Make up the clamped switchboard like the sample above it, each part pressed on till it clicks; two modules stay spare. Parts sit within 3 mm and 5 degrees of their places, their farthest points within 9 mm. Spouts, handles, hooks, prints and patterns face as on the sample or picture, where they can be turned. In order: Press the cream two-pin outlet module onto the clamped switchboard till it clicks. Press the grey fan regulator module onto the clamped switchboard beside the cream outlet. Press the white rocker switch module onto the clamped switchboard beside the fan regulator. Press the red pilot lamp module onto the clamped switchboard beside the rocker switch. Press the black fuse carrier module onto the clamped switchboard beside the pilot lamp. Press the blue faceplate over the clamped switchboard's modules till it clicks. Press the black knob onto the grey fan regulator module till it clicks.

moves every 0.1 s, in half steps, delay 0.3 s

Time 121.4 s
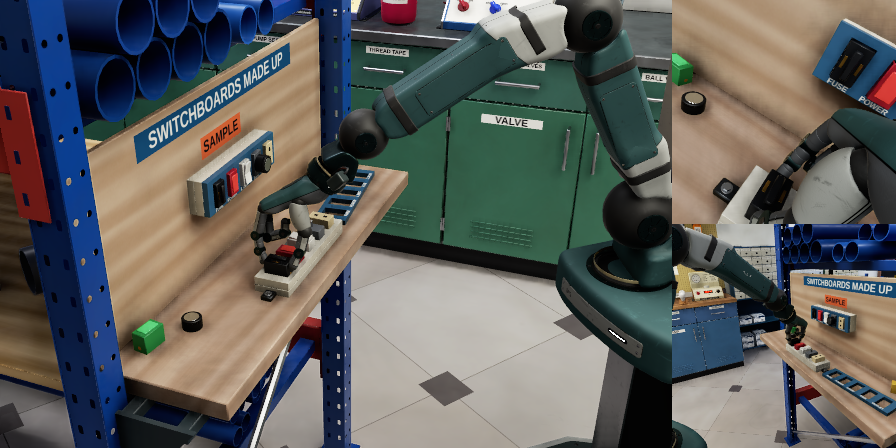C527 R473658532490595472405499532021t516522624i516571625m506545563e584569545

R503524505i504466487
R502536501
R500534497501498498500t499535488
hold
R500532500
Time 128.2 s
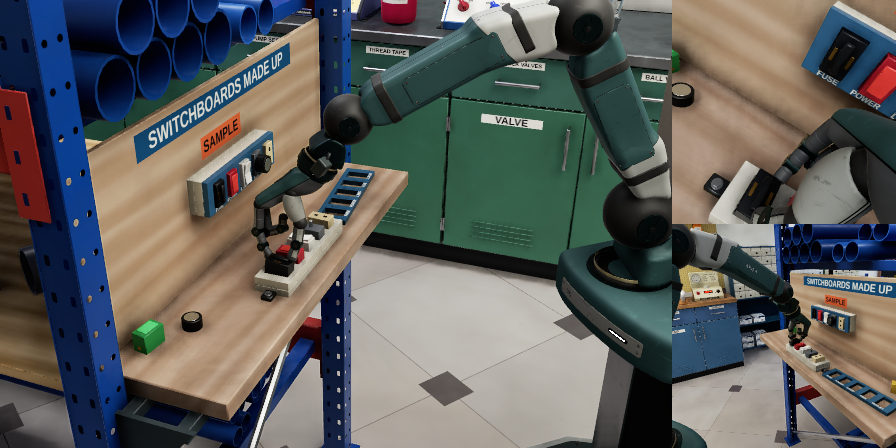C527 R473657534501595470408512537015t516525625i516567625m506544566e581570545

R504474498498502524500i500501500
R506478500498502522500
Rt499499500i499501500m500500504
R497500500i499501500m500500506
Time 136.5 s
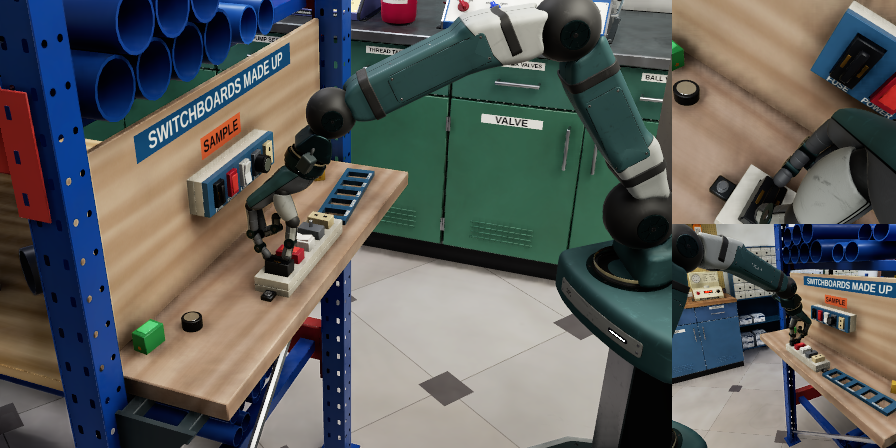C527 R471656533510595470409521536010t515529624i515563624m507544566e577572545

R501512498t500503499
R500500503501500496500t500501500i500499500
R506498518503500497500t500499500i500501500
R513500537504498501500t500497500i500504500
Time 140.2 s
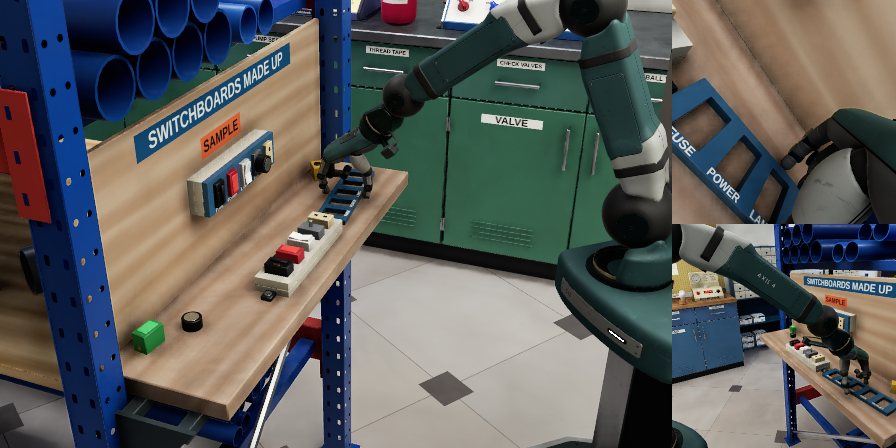C527 R500667611505598517404500527041t515508624i515585626m507543574e591568561

Rt500504500i500495500m500500498
Rm500500497
R500500503496508502500t500505500i500495500m500500497
R500500506489518504500t500506500i500495500m500500497
R502500507485524506500t501506500m500500497
R502500507484528507500m500500497
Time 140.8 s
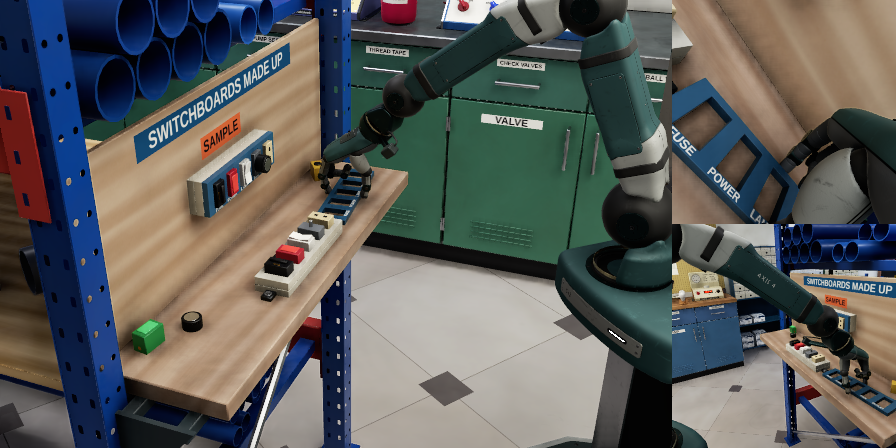C527 R500667611505598517404500528036t515511624i515581626m507543572e591568561

R501500508482530509500
R502500510482530509500m500501498
R504500508484530510500
R504500508484530513500
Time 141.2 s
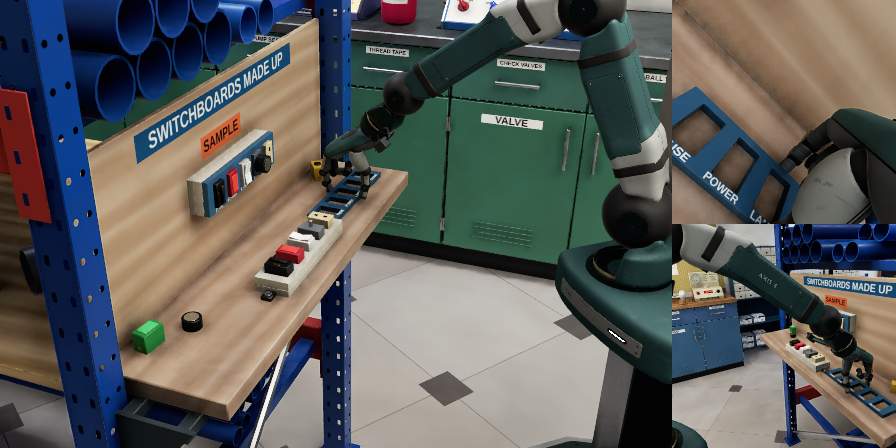C527 R500667612502600505411500545036t514512624i515582626m507543568e591568562

R504502508484530513500
R504502508484528513500
R505500507487524513500
R503500505490520512500
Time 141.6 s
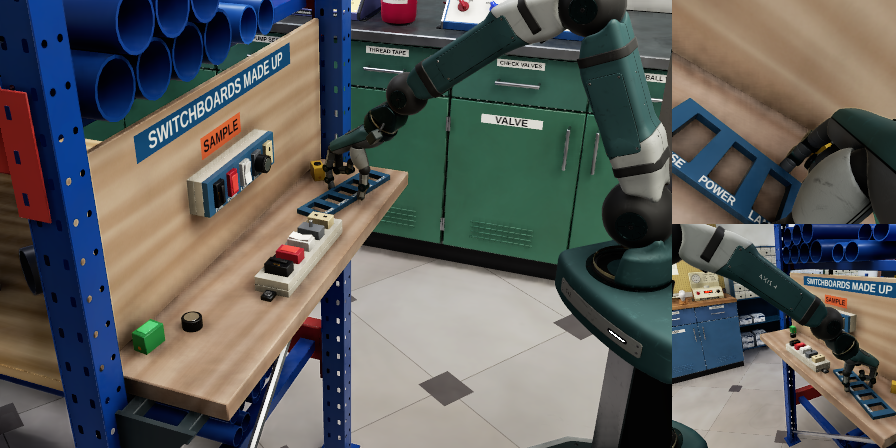C527 R500667613493599492423500564036t515512624i515582626m507544567e591568562

R503502503494512508500
hold
hold
hold
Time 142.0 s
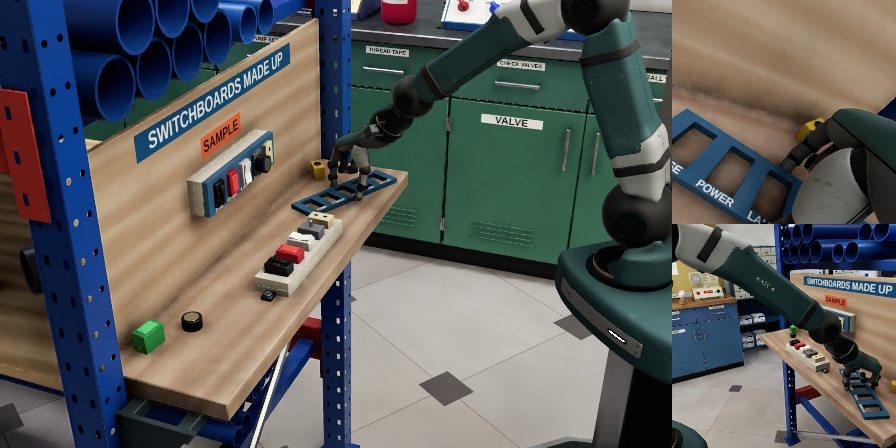C527 R500667614483597486435500576036t515512624i515582626m507544567e592567562

hold
hold
hold
R502500501
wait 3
Rt500503500i500497500
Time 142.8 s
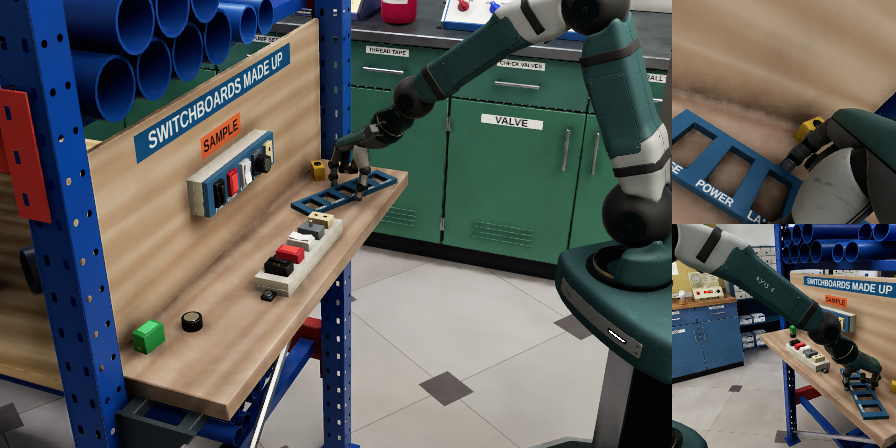C527 R500667614483597485435500576036t515512625i515582626m507544567e592567562

Rt499500500i500500501
Rt500498500i500502500
Rt500496500i500503500
hold
Ri500502500m500500501
Rm500499504
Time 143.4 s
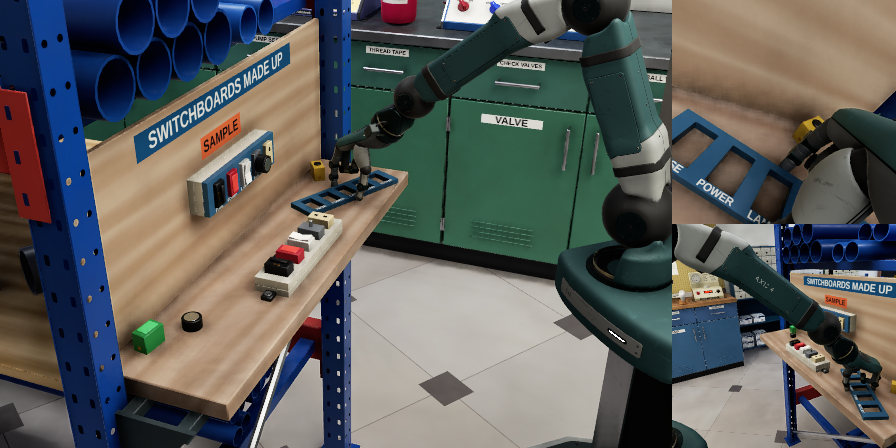C527 R500667614483597485435500576038t515510625i515583626m507544567e592567562

Rm500499505
Rt500504500i500499500m500499506
R500500500500500500500
hold
Rt500503500i500498500
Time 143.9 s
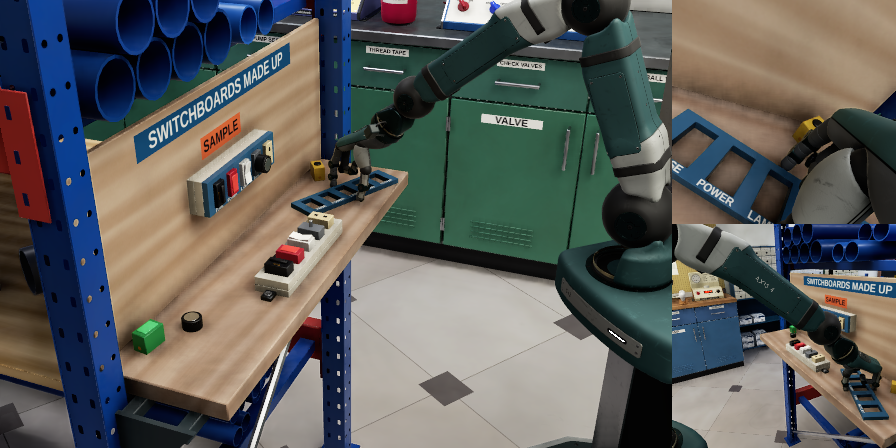C527 R500667614483597485435500576042t515508625i515586626m507543571e592567562

Rt500503500
Rt500503500
Rt500499500i500502500
Rt501504500i501497500m500500499
Rt501510499i501491499m500500497
Rt501513499i501488499
R500496500m500500497
R500480500t501514498i501487499m500500497
R500458497m500500497
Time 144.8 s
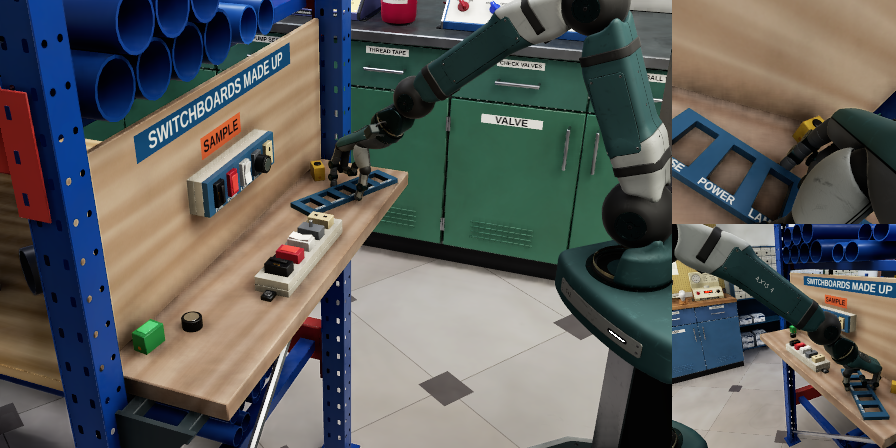C527 R500667614483597485435500576035t515513625i515583626m507543573e592567562

R494438482500496500500m500500497
R488430461500492500500
R479448435500486500500m500500497
R471476413500480500500
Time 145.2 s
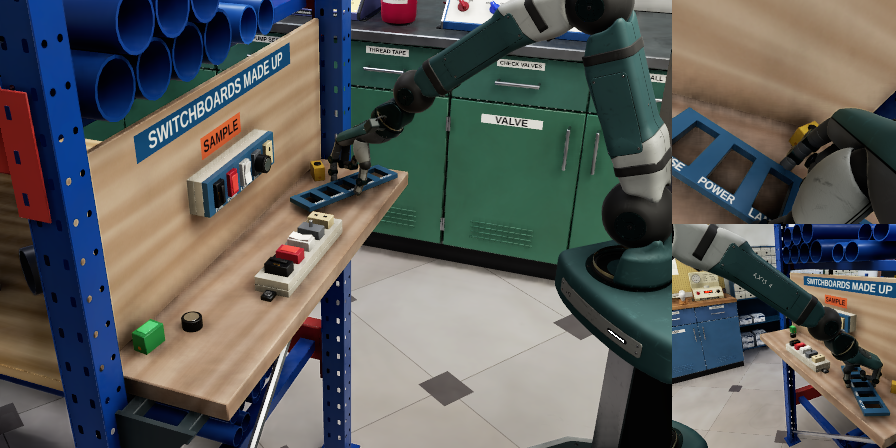C527 R500663614483597485435500576033t515514624i515583626m507543569e594567561

R467494399500478500500m500500497
R467498396498478499500
R467500396498478499500
R465500395500476500500m500501499
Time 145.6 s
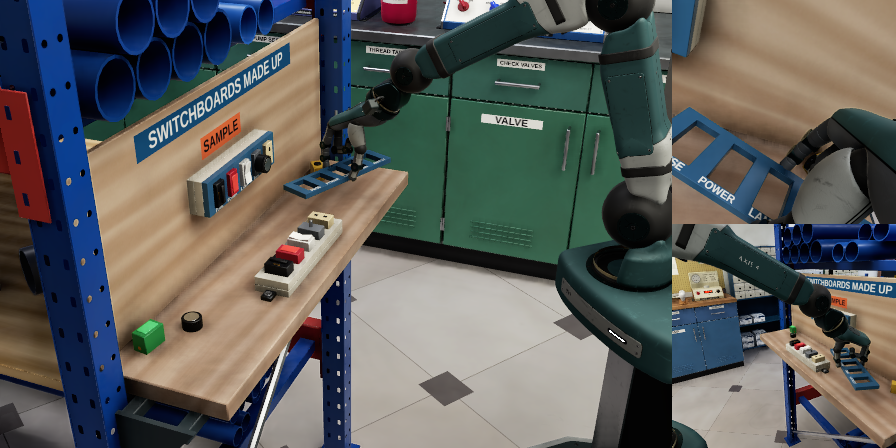C527 R496652601484597484428500569033t515514624i515583626m507543565e599565556

R465500395499476502500
R465500395499478502500
R465500395499478502500
R467500399500478500500
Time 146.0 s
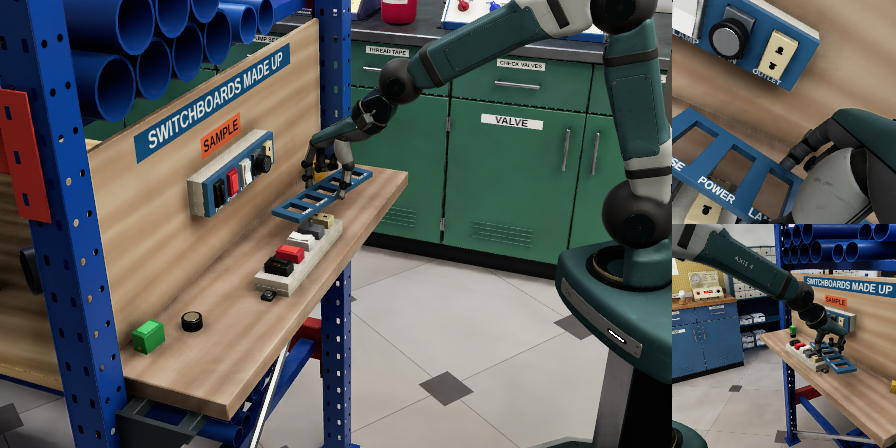C527 R490652580488598482417500556033t515514624i515583626m507544564e598564552

R474500418500482500500
R482500441500488500500
R491500467
hold
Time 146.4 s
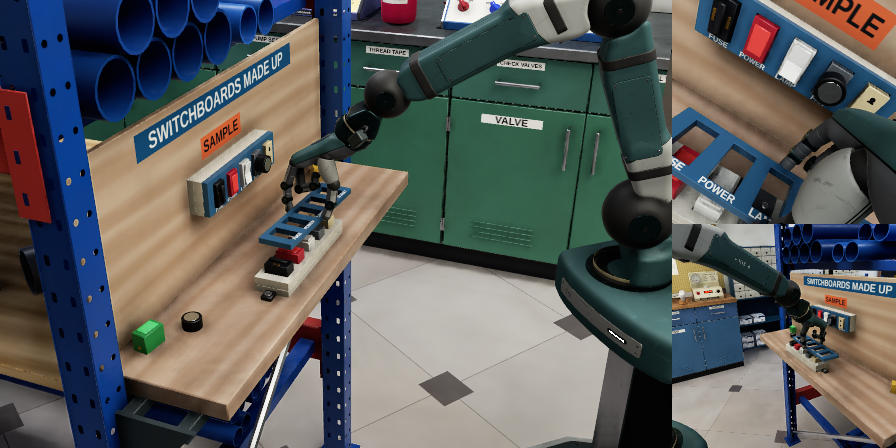C527 R483652559491598480409500542034t515514624i515583626m507544563e595565550

R498500496499500502500
hold
hold
R503512500498502499500
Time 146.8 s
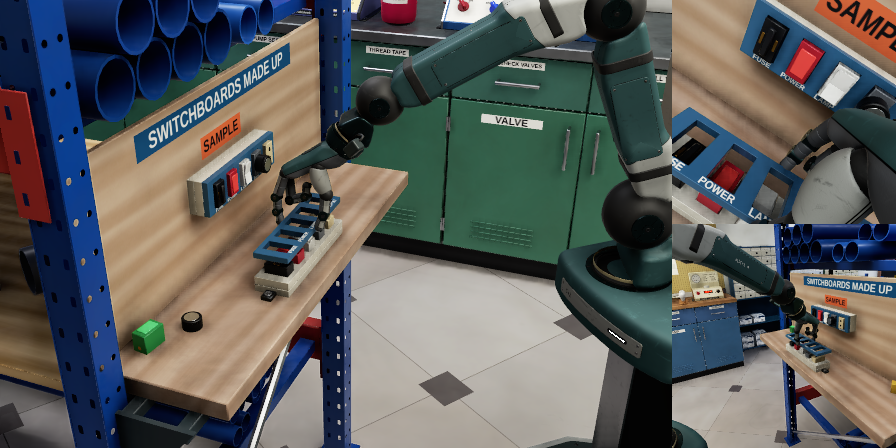C527 R481652552492597479407500537034t515514624i515583626m507544563e593566549

R504526501497504500500
R503524500
R501514498
R500510500
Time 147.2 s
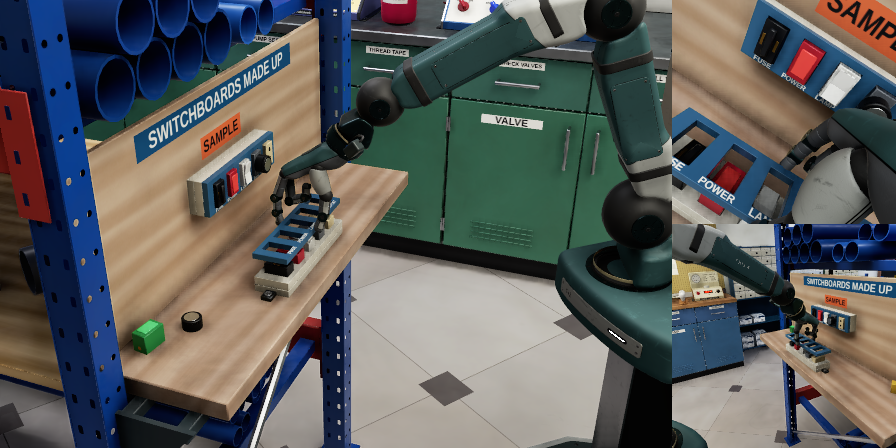C527 R481653551492597479407500537034t515514624i515583626m507544563e593566548

R500512500
R500516500
R500518500
hold
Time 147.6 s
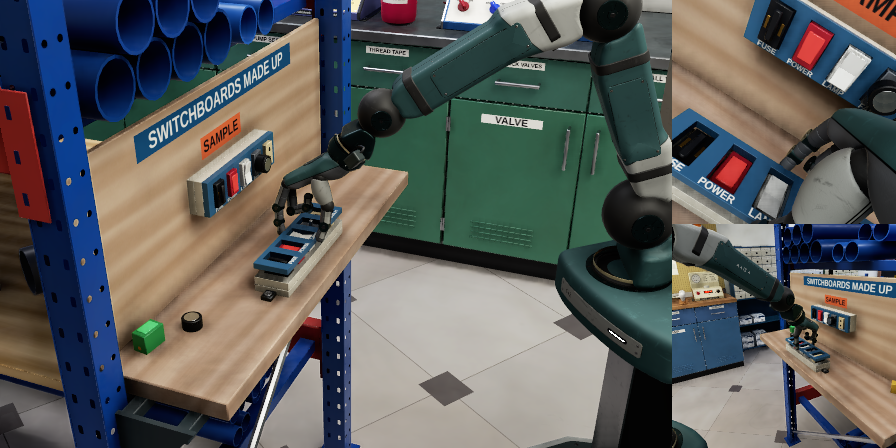C527 R481657551491597478408500538034t515514624i515583626m507544563e592566549

R500504500
hold
hold
Rt500507500i500493500
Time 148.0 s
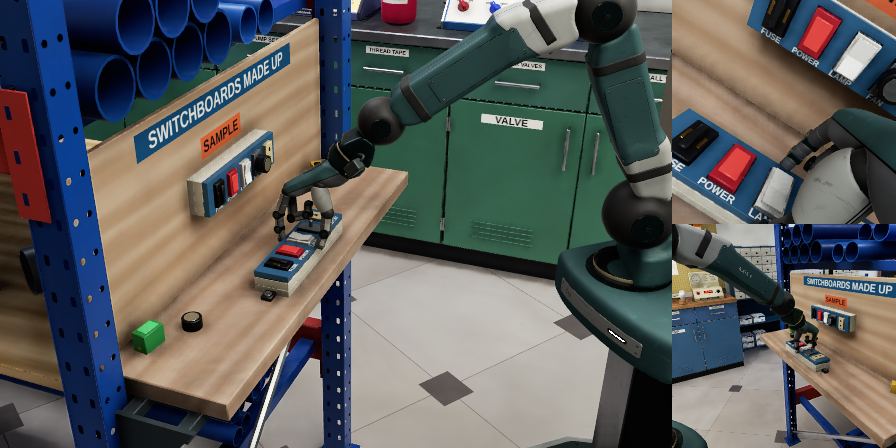C527 R481660551491597478408500538034t515514624i515583626m507544563e590566549

Rt499500500i500500501
Rt500498500i500502500
Rt500496500i500504500
Rt500493500i500505499m500499503
Rm500500506
Ri500500499m500500506
Ri500499500m500500506
Rm500500505
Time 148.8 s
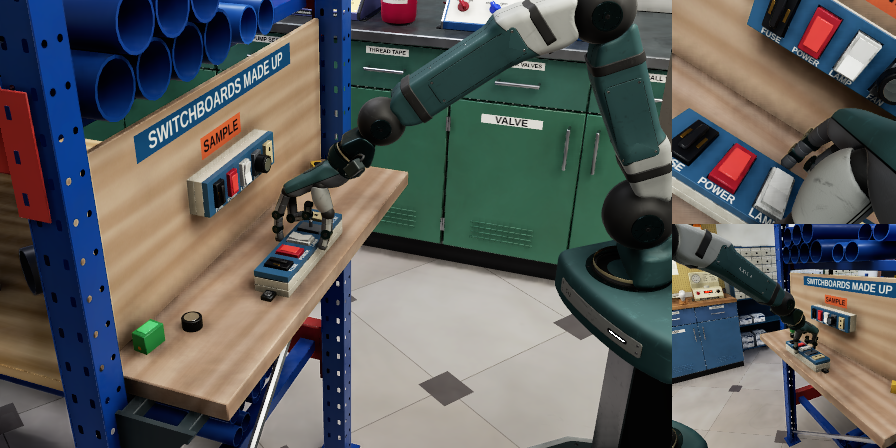C527 R481660551491597478408500538042t515509625i515588626m507544565e590566549

Rm500500504
R503488497497502500500
R508468491496506502500
R508464491495506503500
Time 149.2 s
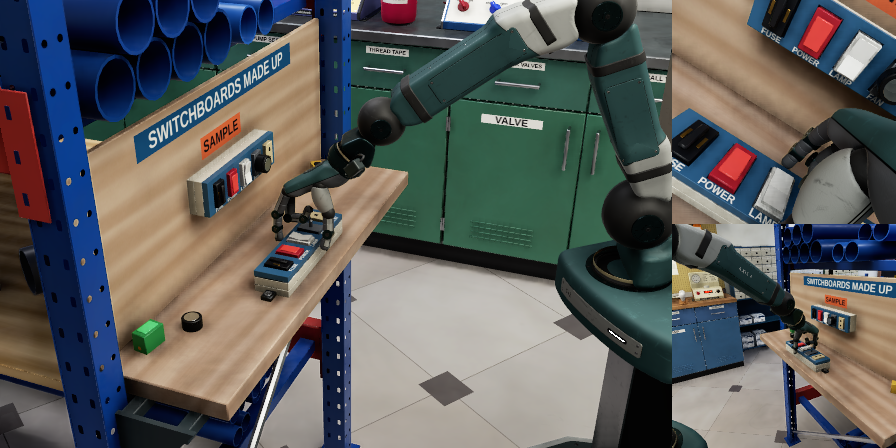C527 R481660551491597478408500538045t515506624i515588625m507544572e590566549

R505480494
Rm500500501
hold
R500500500
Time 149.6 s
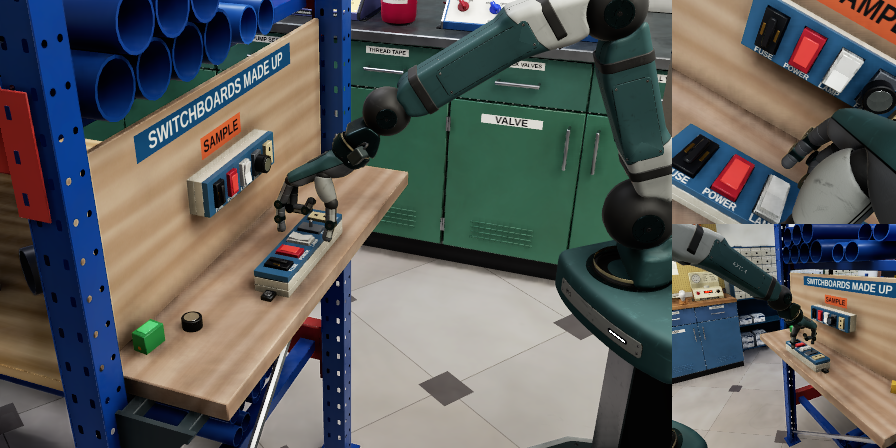C527 R482655550489596475409500541045t515506624i515588625m507544574e594565548

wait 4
R504498493500498500500t500504500i500495500
R510498485
R514496480500496500500t500504500i500495500
R512498479500496500500t500504500i500495500
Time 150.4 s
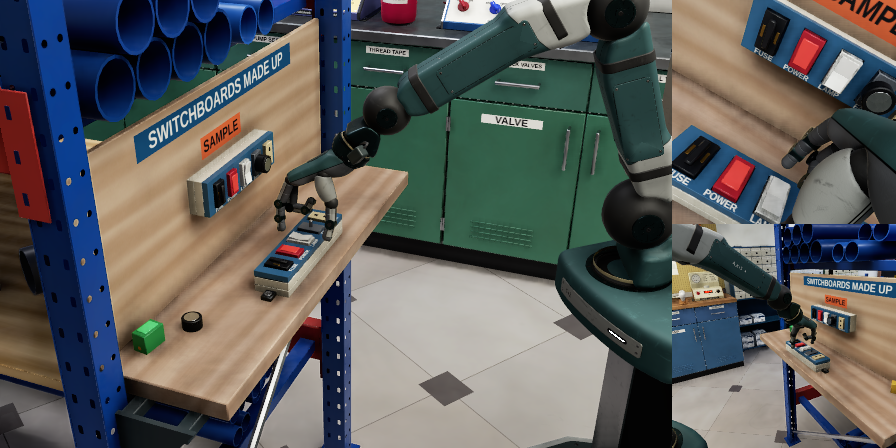C527 R482655550489596475409500541045t515506624i515588625m507544574e594565548

R512498479500496500500
R513500482500496500500t500503500
R507508488t500499500
R502518494t500503500i500495500m500500499
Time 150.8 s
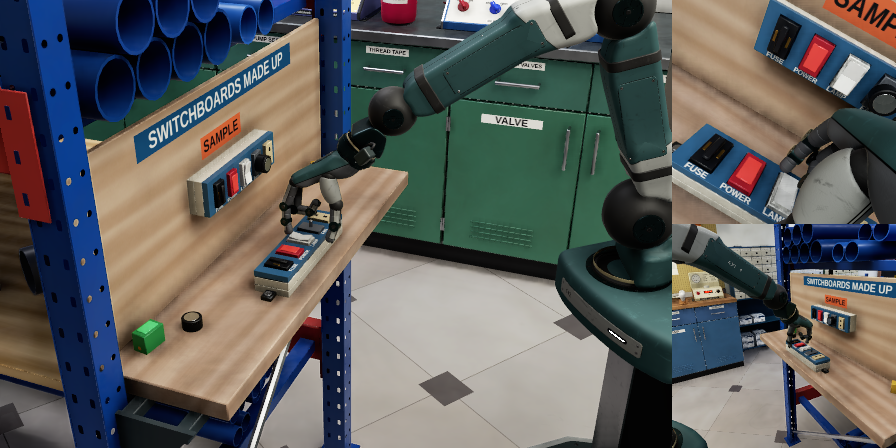C527 R484654546489596475408500539037t515510624i515582625m507544574e597565547

R500524497i500499500m499500500
R500524497t500505500i500496500m500500499
R501524496t500501500i500502500m500500501
R502528494i500503500
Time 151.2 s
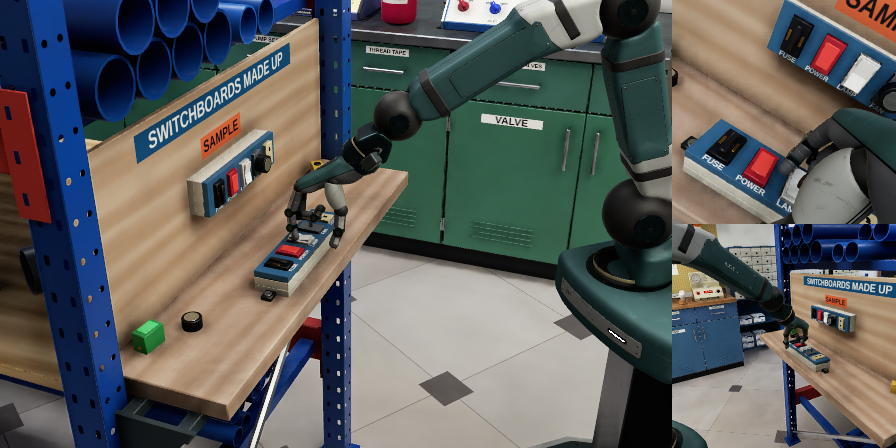C527 R486656544490596475407500537034t515512625i515578625m507544574e597564547

R502528494i500504500
R502528494
R501526493498500493500i499505501m500500499
hold
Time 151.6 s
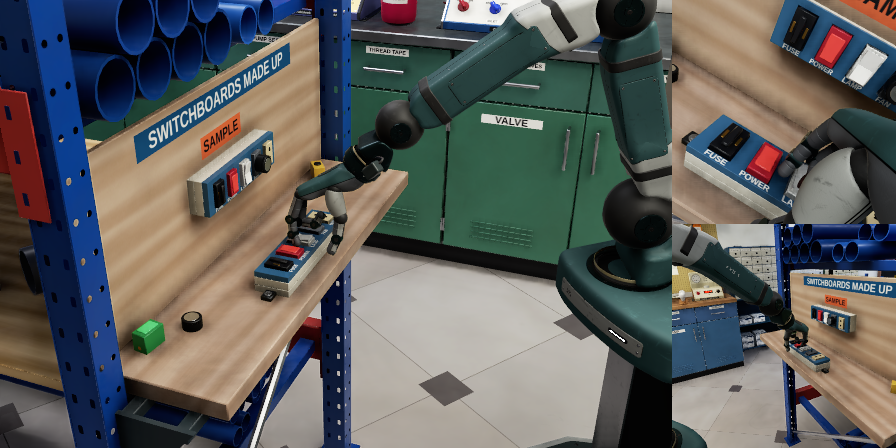C527 R486658544488596475407498537029t515515625i515576625m506544575e596565547

R501520493t500504500i499500502
R501496496i499498501
R498470496t500509499i500493500m500500497
R491462489504494498500t501514498i501486498
R486472483510484501500t500499500i500501500m500500501
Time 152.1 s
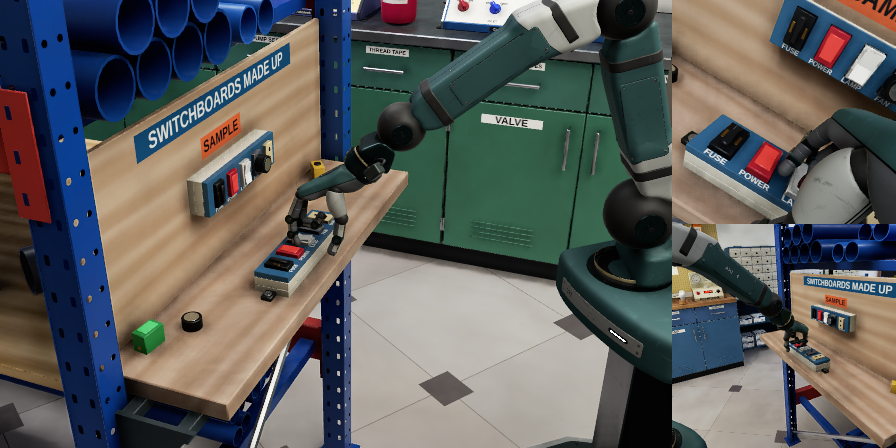C527 R486658544487596475407497537029t515515625i516576625m506544574e596565547

R477490475516476503500t500496501m500500502
R469496471519472505500i499507501
R470498467520470507500t500497500m500500501
R470500467520470507500
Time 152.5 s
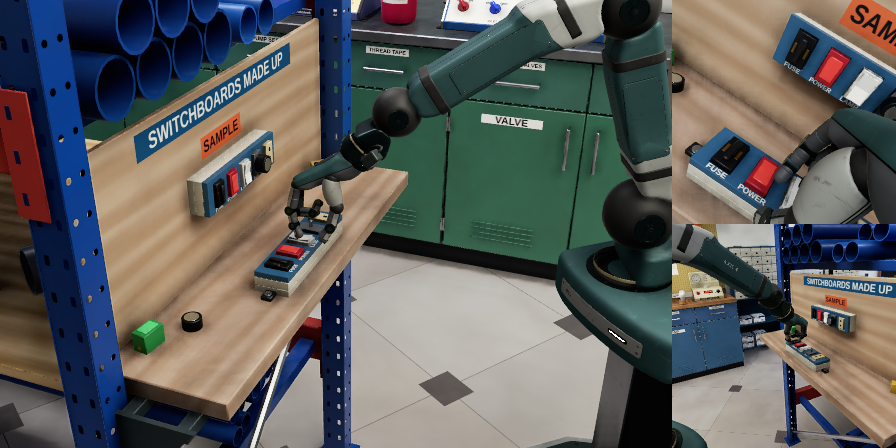C527 R485653542490597477405497532014t516526623i516568624m506544572e597565547

R470500467519470508500
R470500467521470510500
R470500467521470510500
R471500466522472508500
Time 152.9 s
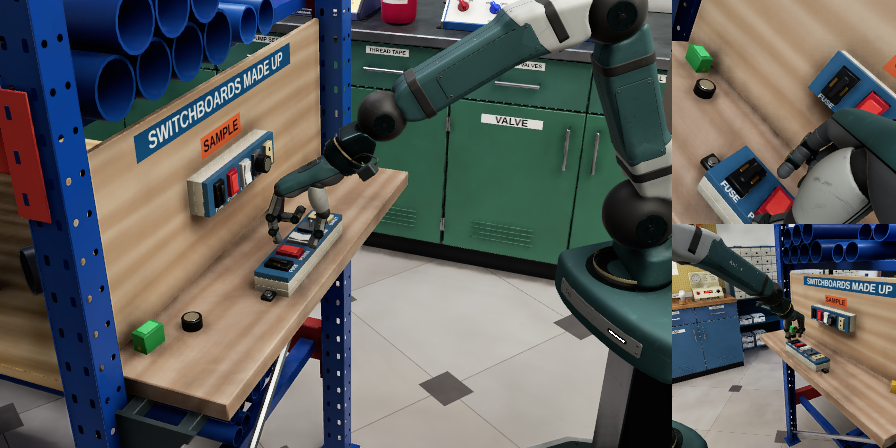C527 R478652536489599490401490509025t515519624i515575625m506544574e592566546

R471500466522472508500
R471500466521472510500
R470502467522472511500
R470502467522472511500
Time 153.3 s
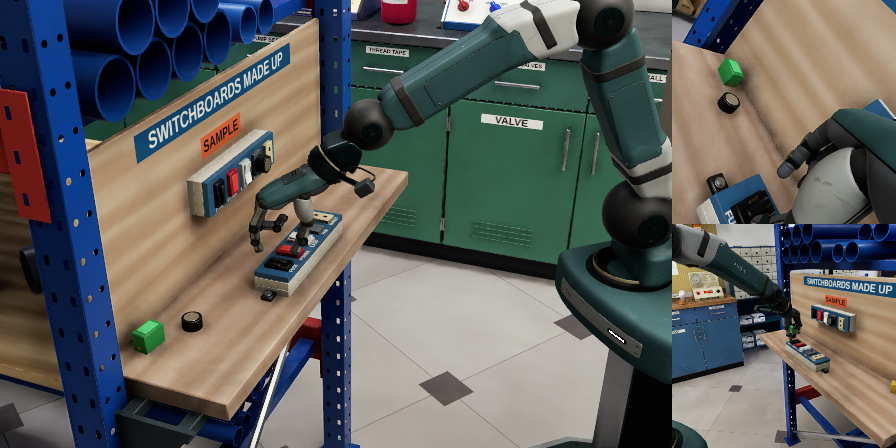C527 R471652530484599503402485486025t515519624i515575625m506544574e587568544

R471500466522472511500
R471500466522472511500
R471502466522474511500
R470502467522474511500
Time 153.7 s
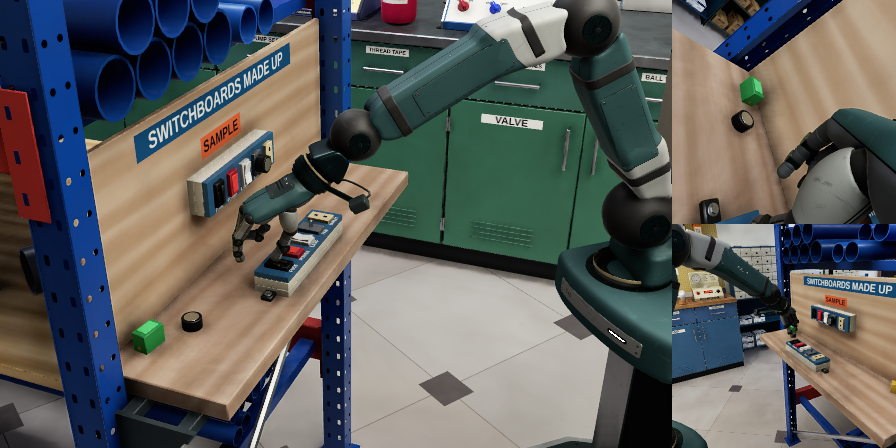C527 R465652524475596515409482463025t515519624i515575625m506544574e582570542

R470502467524474512500
R471502466524474512500
R470502467524474512500
R470502467525474513500
